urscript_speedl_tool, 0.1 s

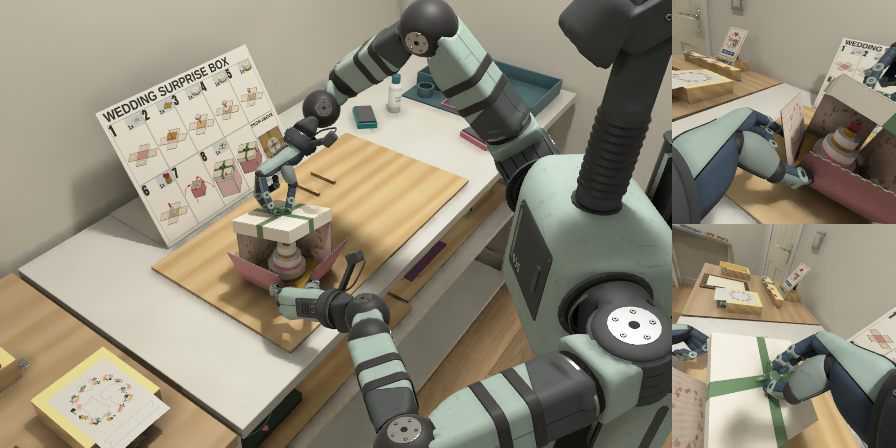R -102 725 965, 6 88 -48, -98 -4 -20, 14, tips 12 19 104, 20 45 106, 5 47 105, -8 36 47. L -70 810 845, -18 47 87, 98 0 20, 39, tips 12 -1 105, 13 -67 105, 5 -37 60, -9 -34 53. Base. Camera 880, 1 62 78, 100 -1 0

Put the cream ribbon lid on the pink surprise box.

speedl(in_tool([0.048, -0.002, 0.017, 0.00, 0.00, 0.00]), a=5) # right
rq_move(255) # right
set_thumb([0.000, 0.000, 0.000]) # right
set_index([0.000, 0.000, 0.000]) # right
set_middle([0.000, 0.000, 0.000]) # right
set_ring([0.000, 0.000, 0.000]) # right
speedl(in_tool([0.011, 0.003, 0.012, 0.00, 0.00, 0.00]), a=5) # left
rq_move(150) # left
set_thumb([0.000, 0.000, 0.000]) # left
set_index([0.000, 0.000, 0.000]) # left
set_middle([0.000, 0.000, 0.000]) # left
set_ring([0.000, -0.011, -0.013]) # left
set_base([0.000, 0.000, 0.00])
